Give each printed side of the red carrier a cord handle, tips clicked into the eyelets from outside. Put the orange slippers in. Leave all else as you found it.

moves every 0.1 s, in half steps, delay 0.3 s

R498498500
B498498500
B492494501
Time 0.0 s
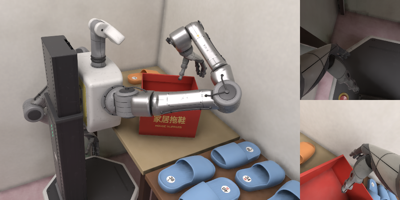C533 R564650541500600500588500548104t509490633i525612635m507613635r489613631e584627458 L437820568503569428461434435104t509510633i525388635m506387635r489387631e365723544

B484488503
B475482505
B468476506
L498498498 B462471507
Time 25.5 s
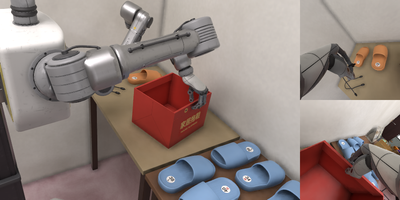C533 R567664498500600500582500443004t517539634i525560636m507558634r488555631e542567440 L498634573497600502474501404000t518460621i520438623m507451568r489453560e459652510

Rt501518494 L557538463498538498500t501479490e467518531
Rt501518494 L545550473498524498500t501479491e470522511
Rt501518494 L531564485498516498500t502479491e464526510
Rt501519493 L521574493498512498500t502479490e455530515
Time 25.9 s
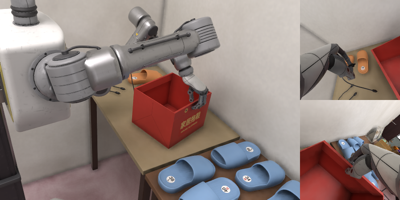C533 R567664498500600500582500443004t517539634i525560636m507558634r488555631e542567440 L515639561496600503442500419000t518460621i520438623m507451568r489453560e456654514

Rt501518494 L514574498498508498500t502479490e450528522
Rt501519493 L512572498498506498500t502479490e450522532
Rt501519493 L509564495t502479491e454518533
Rt501518493m500497498 L508554491t502479491e463512528
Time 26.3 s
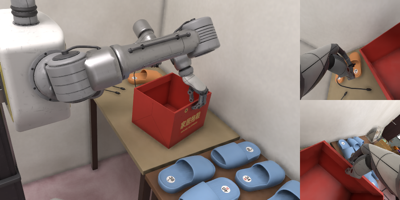C533 R567664498500600500582500443004t517538634i526560636m507558634r488555631e542567440 L522653558497600503433500426000t518460621i520438623m507451568r489453560e448660516

Rt501518494 L503534492t502479491e477506518
Rt501518494 L500514498t502479490
Rt501518494 Lt502479490
Rt501518494 Lt502479490
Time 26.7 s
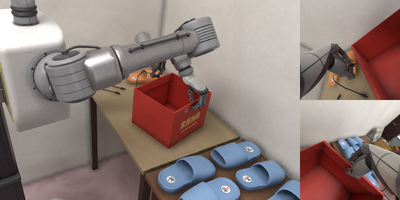C533 R567664498500600500582500443004t517539634i526560636m507558634r488555632e542567440 L525665557497600503431500428000t518460622i520438623m507451568r489453560e439664522

Rt501518494 Lt502479491
Rt501519494 Lt502479491
Rt501519494 Lt502479491
Rt501518494 L496498499t502479490
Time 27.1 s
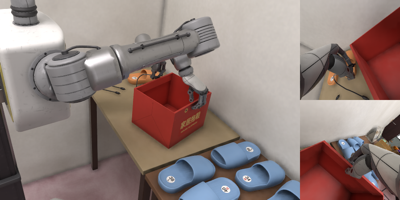C533 R567664498500600500582500443004t517538634i526560636m507558634r488555632e542567440 L525666557498600502431500427000t518460621i520438623m507451568r489453560e437664523

Rt501518493 Lt502479490
Rt501518493 Lt502479490
Rt501518493 Lt502479491
Rt501518494 Lt502479491
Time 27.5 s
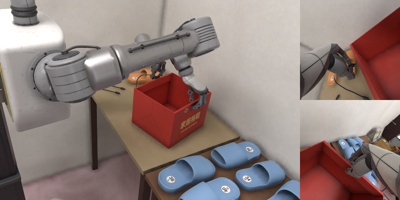C533 R567664498500600500582500443004t517539635i526560636m507558634r488555632e542567440 L525666557498600502431500427000t518460621i520438623m507451568r489453560e437664523

Rt501518494 Lt502479491
Rt501518494m499497499 L499498496t502479490
Rt501518494 L502496488498496498500t502479490e504496503
Rt501519494 L505496485496494497500t502479490e503496507
Rt501519493 L504496487t502479491e502494511
Rt501518493 L504498490t502479491e502492514
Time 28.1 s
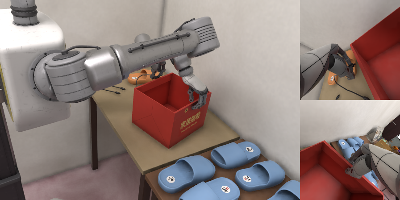C533 R567664498500600500582500443004t517539634i526560636m507558634r488555632e542567440 L525666557498600502431500427000t518460621i520438623m507451568r489453560e437664523

Rt501518493 L503498492t503479491e499492518
Rt501518493 L503498494t503479490e499492518
Rt501518494 L505498495t503479490e499492516
R496498499t501518494 L505498493t503479490e499490516
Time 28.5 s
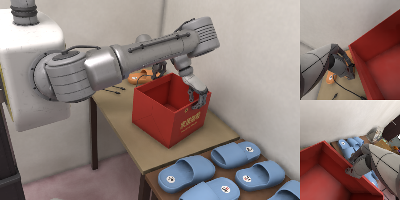C533 R567664498500600500582500443004t517539634i526560636m506558634r488555632e542567440 L526666554499600501433500426000t518460621i520438623m507451568r489453560e437664525

R494498501t501518493i497488495 L505498493500504500500t503479491e499490518
R493498503t501518493 L506498491500506498500t503479491e499492518
R491498507t501517494 L508498489500506498500t503479491e499492518
R489498508t500516494m500496498 L508498489500504500500t503479490e504490515
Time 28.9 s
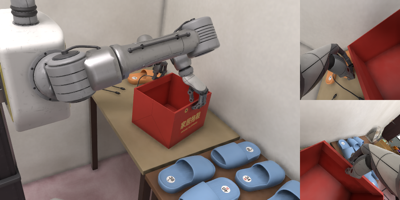C533 R567664498500600500582500443004t517539634i526561636m506558634r488555632e542567440 L527666553499600501433500426000t518460621i520438623m507451568r489453560e436662528

R489498508t500515495i498485495r501496498 L508498487t503479490e507492505
R488498510t500514495i498485495m500494497r501495498 L508500487t503479490
Rt500513495i498484494m500493497 Lt503479491
Rt499513495i498485494 Lt503479491
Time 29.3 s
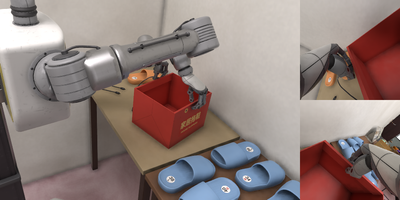C533 R566664498501600500582499443004t517541634i525563637m506560635r488557632e542567440 L528666553499600501431500428000t518460621i520438623m507451568r489453560e435661532

Rt499513495 L504500490t503479491
Rt499513496i498485495 Lt503479491
Rt499513496 Lt502484493i502516491
Rt499513496 L499500494t501494498i501506497
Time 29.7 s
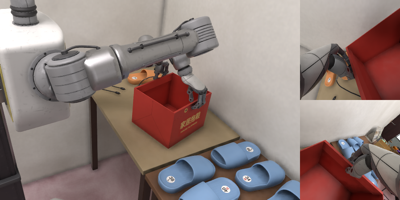C533 R566664499501600500582499442004t517542633i525563637m506561635r489557632e541567441 L529666552499600501431500428000t518460621i520438623m507451568r489453560e436660532

Rt499513495m500492496 L494500499t500501500i499500500
Rt499513495i497484494 L491500503500502500500i499500500
Rt499513495i497484494 L491500507t500501500
Rt499515494m499495497 L491496507i500500499
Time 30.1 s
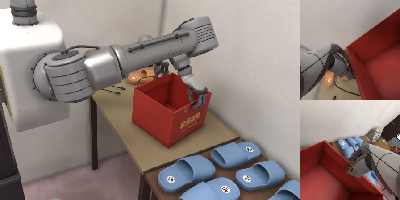C533 R566664499501600500582499442004t517542634i526564637m506561635r489557632e541567441 L529666553499600501431500428000t518460621i521437623m507451568r489453560e436660532

Rt500516494i498487495m499496498 L491492505t500502500i500498500
Rt500517494 L486476510t499507500i499493500m500501504r500501503
Rt500517494 L476464512498502500500t498510500i498491500m500501506r500503506
Rt500517494 L443468501493508493500t499507500m500500506r500503507
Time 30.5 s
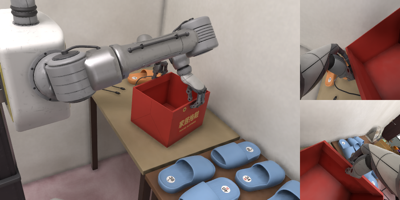C533 R565664500500600500582500443004t517539634i525561636m507558634r489555632e541567441 L527666554499600501430500428002t518462622i520436623m507451568r489453560e434661533

Rt500517494 L413482486488516488500m500500507r500502507
Rt500517494 L405504484484520485500m500500506
Rt500517494 L414528490482520487500m500501505r500500503
Rt500517494 L431552501482518489500i499500500
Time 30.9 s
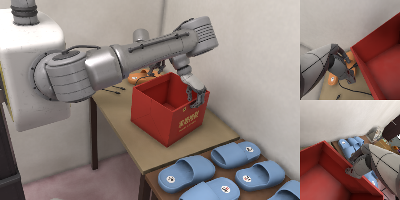C533 R565664500500600500582500443004t517539634i525560636m506558634r489555632e541567442 L521661555501600498429500430015t516471622i518427623m507452573r489456566e431661535

Rt500517494 L448562508484516489500m500500501
Rt500517494 L466548507487512492500
Rt500517494 L481526503
Rt500517494 L492510499498502498500
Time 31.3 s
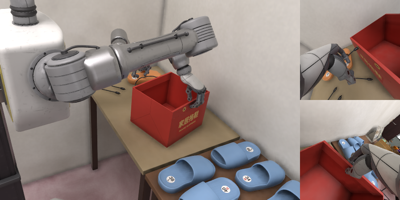C533 R565664500500600500582500443004t517539634i525560636m506558634r489555632e541567441 L504666553511598486419500441015t516472622i518427623m507453580r489457571e410671532

Rt500517494
Rt500517494
Rt500517494
Rt500517494
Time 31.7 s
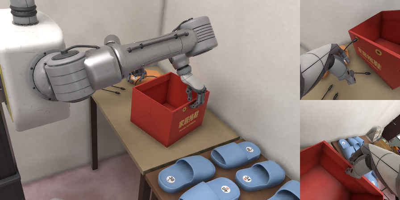C533 R565664500500600500582500443004t517539634i525560636m506558634r489555632e541567442 L499673554513597479416500446016t516472622i517426623m507453580r489456571e401673529

Rt500517494
Rt500517494 L501498496
Rt500517494
Rt500517494
Rt500517494
Rt500517494
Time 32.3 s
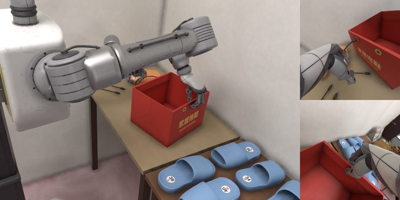C533 R565664500500600500582500443004t517539634i525560636m506558634r489555632e541567442 L499673554514597479416500446016t516472622i517426623m507453580r489456571e401673529

Rt500517494
Rt500517494m500497499 L509520485505510505500
Rt500517494 L524560465516524511500
Rt500517494 L534584453526534512500
Rt500517494 L534588453529538511500
Rt500517494 L525588461523530508500
Rt500517494 L514592474
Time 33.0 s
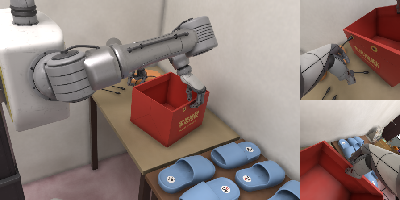C533 R565664500500600500582500443004t517539634i525560636m506558634r489555632e541567442 L502679551508598483412499453016t516472622i517426623m507453580r489456571e401673529

Rt500517494 L507582485502504500500t500497500i500503500
Rt500517494 L501556494t500498500i500502500
Rt500517494 L498534498500500498500t500492498i501508497m500500498r500500498
Rt500517494 L498520498t500499500i500502500m500500501r500500501
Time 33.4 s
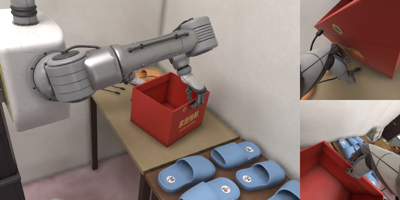C533 R565664500500600500582500443004t517539634i525560636m506558634r489555632e541567442 L507699544500600498404499471016t516472622i517426623m507453580r489456571e400675527

Rt500517494 L498508498t500497501i500503501m500500501r500500501
Rt500517494 Lt500498502i500502502
Rt500517494 Lt500496501i500504501
Rt500517494 Lt501495500i501505500
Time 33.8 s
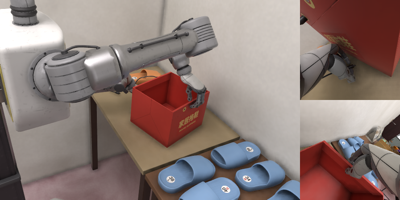C533 R565664500500600500582500443004t517539634i525560636m506558634r489555632e541567442 L507708543500600498404499472008t517466621i518432622m507453579r489456570e398676524

Rt500517494 Lt501494500i501506500
Rt500517494 Lt501494500i501506500
Rt500517494 Lt501494498i501506497m500500499r500500499
Rt500517494 Lt502485493i503515491m500500497r500500497
